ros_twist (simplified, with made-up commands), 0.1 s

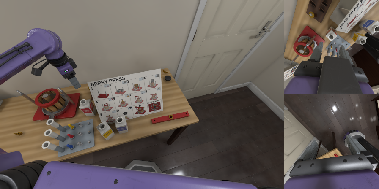R 450 -670 354, 0 0 -100, -100 6 0, 94. L 469 379 302, 0 1 -100, -68 -74 0, 56. Base. Head 6 54. Camera 122 7 726, 58 6 -81, 10 -100 0

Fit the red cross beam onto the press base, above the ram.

right_twist: {linear: {x: 0.000, y: 0.000, z: 0.000}, angular: {x: 0.00, y: 0.00, z: 0.00}}
right_gripper: {position: 0.094}
left_twist: {linear: {x: -0.004, y: -0.282, z: -0.013}, angular: {x: 0.01, y: 0.02, z: -0.22}}
left_gripper: {position: 0.056}
cmd_vel: {linear: {x: 0.000, y: 0.000}, angular: {z: 0.00}}
head: {pan: 0.00, tilt: 0.00}
